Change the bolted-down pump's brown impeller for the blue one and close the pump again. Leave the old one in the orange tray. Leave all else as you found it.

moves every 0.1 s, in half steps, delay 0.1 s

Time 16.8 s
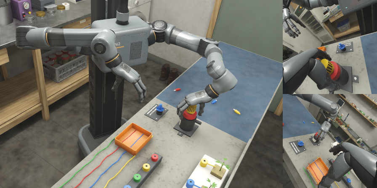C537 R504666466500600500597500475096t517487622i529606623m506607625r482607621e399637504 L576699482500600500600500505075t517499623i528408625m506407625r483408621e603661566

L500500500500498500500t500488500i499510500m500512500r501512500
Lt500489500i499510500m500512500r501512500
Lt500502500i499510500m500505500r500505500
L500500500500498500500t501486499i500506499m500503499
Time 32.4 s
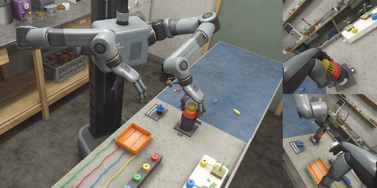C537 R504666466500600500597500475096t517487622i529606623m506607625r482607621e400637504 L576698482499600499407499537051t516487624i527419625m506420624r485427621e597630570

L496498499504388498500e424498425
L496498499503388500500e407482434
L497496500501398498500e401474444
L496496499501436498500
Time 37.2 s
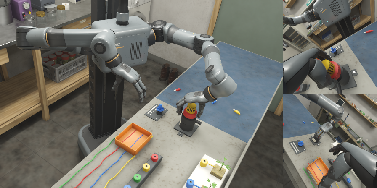C537 R504666466500600500597500475096t517487622i529606623m506607625r482607621e399637504 L575698482500600500593500464064t517494624i527413625m506413625r484413621e593652556

L502500501500490500500t500489500i499510500m500511500r501510500
L500500500500478500500t500501500i499509500m500505500r500505500
L500500500498444499500t501501500i500499500r500504500e541488551
L502500501498408499500t501494499i500500499m500502499
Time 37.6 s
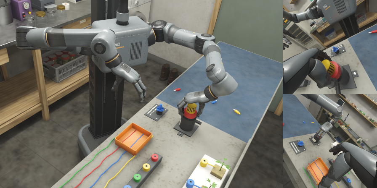C537 R504666465500600500597500475096t517487622i529606623m506607625r482607621e399637504 L575698481500600500597500477054t516491624i527420625m506421625r485422621e595652558

L503500502499390502500t501487499i500502499e560468598
L500500503499388502500t501485499i500506499m500503499
L498498503499392502500t502487499m500504499
L496498502499396502500t503486499i499509499m500507499r500502500e513444574
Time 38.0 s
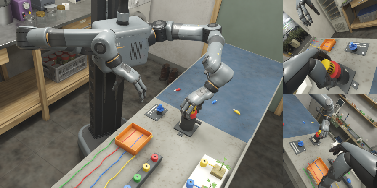C537 R504666466500600500597500475096t517487622i529606623m506607625r482607621e399637504 L576698482501600500585499553052t515488623i527418625m506420625r485424621e606645577

L496498502499406502500
L496498502499416502500m500506499e490442538
L493498502499422502500
L493498502500422500500
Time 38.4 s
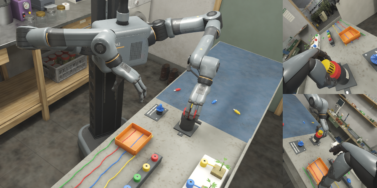C537 R504666466500600500597500475096t517487622i529606623m506607625r482607621e399637504 L576698482500600501532499595051t515488624i527419624m506421625r485426621e607634589

L492498501498422499500e485470496
L492498501498422499500
L492498501500410500500e476478466
L493498499500396500500
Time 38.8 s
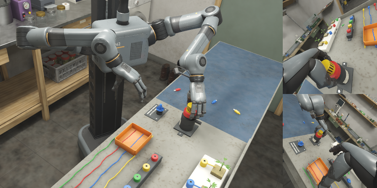C537 R505666466500600500597500475096t517487622i529606623m506607625r482607621e399637504 L576698482500600501474499596051t514488623i527419624m506421625r485426621e604628589

L491498498500388497500e453476424
L491498498500386497500t505486499e442476416
L492498497500388497500e434486412
L494498495501388498500e433498414
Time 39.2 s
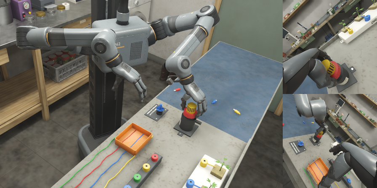C537 R504666466500600500597500475096t517487622i529606623m506607625r482607621e400637504 L576698483499600500411499546051t515488624i527419624m506421625r485426621e595623575

L494498495501388498500e433510417
L494498495501388498500e436520423
L495498496501388498500e429518431
L497498495501398498500e418504443
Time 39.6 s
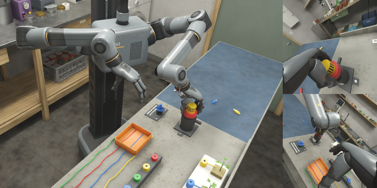C537 R504666466500600500597500475096t517487622i529606623m506607625r482607621e399637504 L575698483499600500406499466051t515487624i527419624m506420625r485426621e582624558

L497498495500436497500
L498498496500476497500
hold
hold
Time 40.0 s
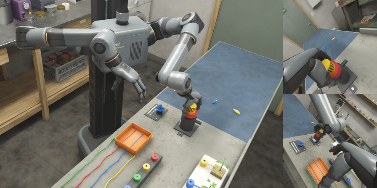C537 R504666466500600500597500475096t517487622i529606623m506607625r482607621e399637504 L575698482500600500426500432051t516487624i527418624m506420625r485426621e572625550

L500498497500502500500t503491499i499507500m500506499e490490500
L498498499500504500500t501497500i500503500m500502500e486486502
L498498499500510500500t500501500i500499500m500499500r500499500e488484503
L500498497500524500500t499501500i500499500r500498500e493480509
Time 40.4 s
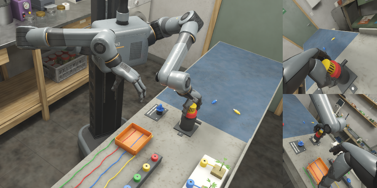C537 R504666466500600500597500475096t517487622i529606623m506607625r482607621e399637504 L575698483500600500425500434052t517487624i527417625m506419625r485426621e571624550

L501498498500558500500t499502500i500498500m500498500r500497500
L501498498500592500500t500503500i500498500m500498500r500497500
L501498498500608500500t500506500i500495500m500495500r499493500
L502500501500612500500i500496500m500495499r499489500
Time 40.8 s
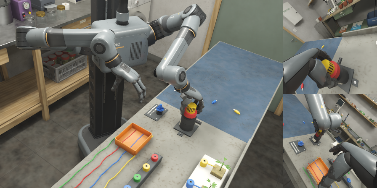C537 R504666466500600500597500475096t517487622i529606623m506607625r482607621e399637504 L575697482500600500402500479058t516490624i527414625m506416625r485423621e574618556

L500500500500612500500i500499500m500497499
L500500500499612502500t501501500i500502500
L502502501499612502500m500501500e569510583
L502502501499610502500
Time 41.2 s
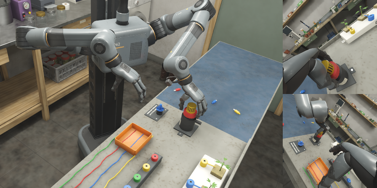C537 R504666466500600500597500475096t517487622i529606623m506607625r482607621e399637504 L575697482500600500419500558065t516494624i527412625m506412624r484413621e588615572

L502500501499606502500
L503500500499602502500e539522554
L504500498499590502500
L504498498499578502500
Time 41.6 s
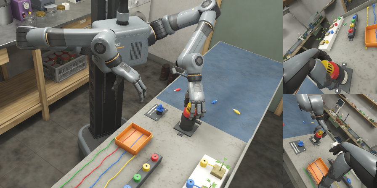C537 R504666466500600500597500475096t517487622i529606623m506607625r482607621e399637504 L575698482500600500484500599064t517494624i527413625m506413624r484413621e599619587

L504500498500570500500e523534506
L504500498500570500500e534560499
L504502498500574500500e539582490
L502502497500578500500e531590476
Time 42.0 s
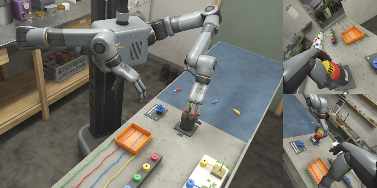C537 R504666466500600500597500475096t517487622i529606623m506607625r482607621e399637504 L575697482500600500537500593064t517494624i527413625m506413624r484413621e604627589

L501500498500588500500e518590458
L500500500500602500500
L500500500500610500500
L498502499500612500500e458540398
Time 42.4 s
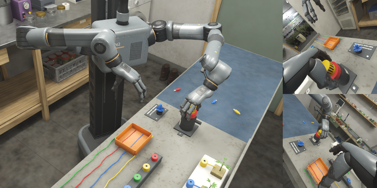C537 R504666466500600500597500475096t517487622i529606623m506607625r482607621e399637504 L576697482500600499588500548064t517494624i527413625m506413624r484413621e608645580

L498502499501612498500
L498502499501610498500e424506399
L498500499502578497500
L497496500502534497500
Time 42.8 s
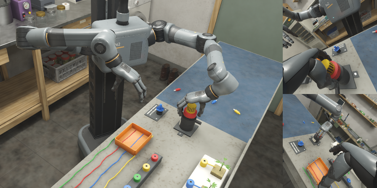C537 R504666466500600500597500475096t517487622i529606623m506607625r482607621e399637504 L576698482499600499597501477064t517494624i527413625m506413624r484413621e597652560

L500498503
hold
hold
hold
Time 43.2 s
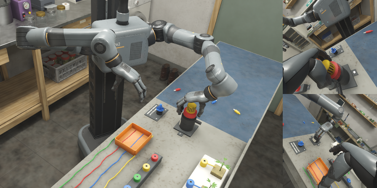C537 R504666466500600500597500475096t517487622i529606623m506607625r482607621e399637504 L576697482499600500593501463064t517494624i527413625m506413624r484413621e593651556

L498500499500498500500t500497500i500504500m500504500r500503500
L500500500500494500500t500491500i499510500m500509500r501509500
L502500501500488500500t500489500i499511500m500511500r501511500
L502500501500478500500t500496500i500505500m500505500r500505500
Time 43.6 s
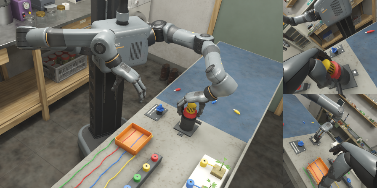C537 R504666466500600500597500475096t517487622i529606623m506607625r482607621e399637504 L576697481500600500594500466054t517490624i527419625m506419624r484418621e593651556

L500500500498444499500t501500500i500501500m500499500r500505500
L502500501498408499500t501489499i500506499m500502499e561476584
L503498502500392500500t502477497i499512499m500505499
L500498503499388502500t502469494i499516497m500508498
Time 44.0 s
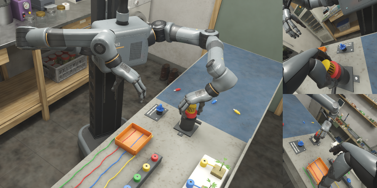C537 R504666465500600500597500475096t517487622i529606623m506607625r482607621e399637504 L576698481501600500599499515052t516489624i527419625m506421624r485424621e601649566

L499498502499392502500t504472495i499517498e530454590
L497498500500396500500t504471494i498519497m500511498r500503500e510438571
L497498500500406500500e496434553
L496498502497416500500t505471494
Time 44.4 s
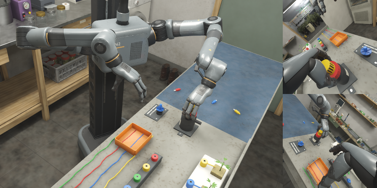C537 R504666466500600500597500475096t517487622i529606623m506607625r482607621e399637504 L576698482501600501558499581050t515487623i527420625m506421624r485426621e608639585

L496498502497422500500
L494498501500424500500
L494498501500424500500e481466492
L493498499501422498500
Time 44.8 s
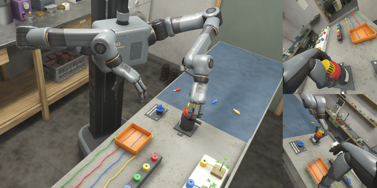C537 R504666466500600500597500475096t517487622i529606623m506607625r482607621e399637504 L576698482499600500504500600050t514487623i527420625m506421624r485428621e606630590

L493498499501408498500e474476462
L493498499501394498500t507471495
L493498499500390497500e452474426
L493498499501388498500
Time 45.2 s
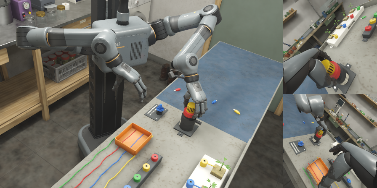C537 R505666466500600500597500475096t517487622i529606623m506607625r482607621e399637504 L576697482499600500438499578050t514487623i527420625m506421624r485428621e601624583

L494498498502388497500t508471494e433486411
L494498498502388497500
L495498496501386498500e431508417
L495498496501388498500
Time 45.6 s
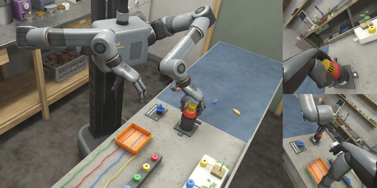C537 R504666466500600500597500475096t517487622i529606623m506607625r482607621e399637504 L576697483499600499400499506050t517487624i527419625m506421625r485428621e588622566

L495500496501390498500e429518431
L498498496501398498500e416504441
L498494496501436498500e433494465
L498490496501476498500t503471494i498520497
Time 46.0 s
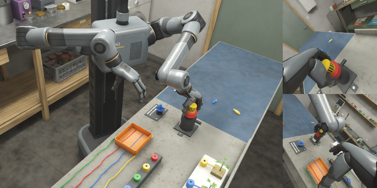C537 R504666466500600500597500475096t517487622i529606623m506607625r482607621e399637504 L575697483500600500423500436050t518487624i527419625m506421625r485428621e574624552

L500486497e481490498
L500486497e482486501
L498490499e489490501
hold
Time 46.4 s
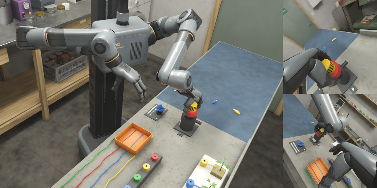C537 R504666466500600500597500475096t517487622i529606623m506607625r482607621e399637504 L575695482500600500427500432050t518487624i527419625m506421625r485428621e568622550

hold
hold
hold
hold
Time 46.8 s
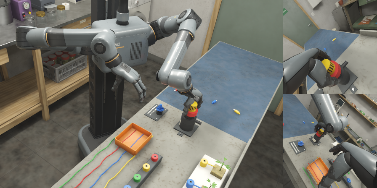C537 R504666466500600500597500475096t517487622i529606623m506607625r482607621e399637504 L575695482500600500426500432050t518487624i527419625m506421625r485428621e568622550

L499498502
L500498503
Lt502472494
hold
hold
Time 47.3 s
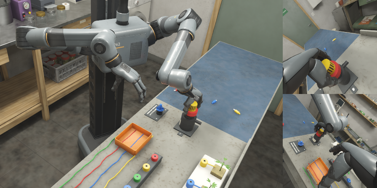C537 R504666466500600500597500475096t517487622i529606623m506607625r482607621e399637504 L575695482500600500426500432050t518487624i527419625m506421625r485428621e568621551

Rt500501501i500499501m500498500r500498500 L500480500500510500500
Rt500507502i499493501m500493500r501493500 L500458500500520500500
Rt500511502i499489501m500488500r501488500 L500440503500528500500
Rt500514501i499486501m500488500r501488500 L505438507500534500500
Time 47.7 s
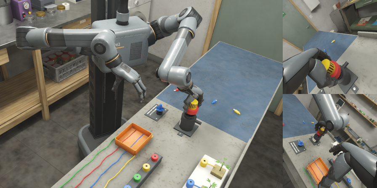C537 R504666465500600500597500475096t517489622i529603624m506605625r482604621e399637504 L575691482500600500422500438050t517487623i527419625m506421625r485428621e568619553

Rt500513500i499488500m500488500r501488500 L517454514500536500500
R504502501t500510500i499489500m500488500r501488500 L531474522500536500500e531468550
R528508504t500511500i499489500m500488500r501488500 L539486528500536500500e536470557
R552514508t500513500i499488500m500488500r501488500 L541492532500536500500e541478561
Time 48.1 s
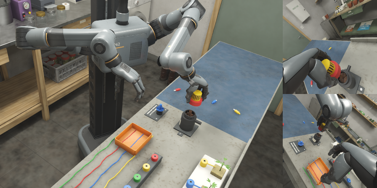C537 R504666466500600500597500475066t517505624i527587625m506589625r484588621e400637503 L578681485500600500408500460050t517487623i527419625m506421625r485428621e573612562

R575520511t500511500i499488500m500488500r501488500 L542494534500536500500e544484563
R591522511t500509500i499488500m500488500r501488500 L542494534502536501500e543488565
R598524511t500509500i499494500m500495500r500495500 L541492532502536501500
R598526514t500504500i500496500m500495500r500495500 L541494532500536500500
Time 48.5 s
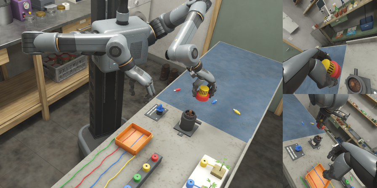C537 R519670468499600500597501475038t517518624i526572625m506574625r485573621e410638494 L587679492500600500401500487050t517487623i527419625m506421625r485428621e582608575

R597526513t500504500m500497500 L539494534500536500500
R597526513500500497500t500503499i500496499m500498499e581506465 L539492534500536500500
R598526514t501514497i499492498m500496499e584504472 L541492532500536500500
R598526514t500502500i500500499m500499500 L541492532500536500500
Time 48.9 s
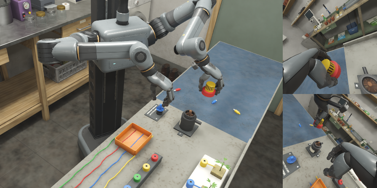C537 R540676470499600500597501475028t517524624i525568625m506569624r486568621e428640485 L596678499500600500401500514050t517487623i527419625m506421625r485428621e591609590

R593528515500492497500i500503501 L539494534500536500500
R584530516498486496500 L538494533500536500500
R573534520499484494500 L538494533500536500500e534544573
R562534521499484494500 L541494532500536500500
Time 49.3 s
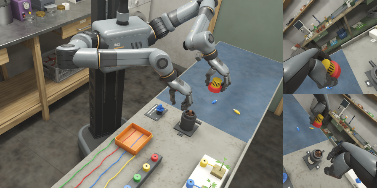C537 R558681473500600500598500479023t517527623i525567624m506568624r486568621e446643481 L603677506500600500407500538050t517487623i527419625m506421625r485428621e598614606

R553536524499482494500t500499500 L539494531500534500500
R544536525499482494500 L536492529500532500500t502472494
R535532520499482494500e528516500 L527494524500526500500
R528526517499484494500 L519496518500520500500
